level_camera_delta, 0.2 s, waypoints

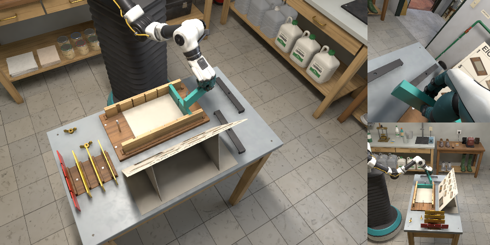R 116 820 741, 1 100 0, 72 0 -70, 10, tips 15 33 124, 24 57 125, 7 58 125, -10 43 55, -22 41 51. Base. Camera 970, 3 83 56, 100 -4 0

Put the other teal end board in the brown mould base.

R472501486499520501490t502521492i498489496m499490495r500500500l501499501 B500500500
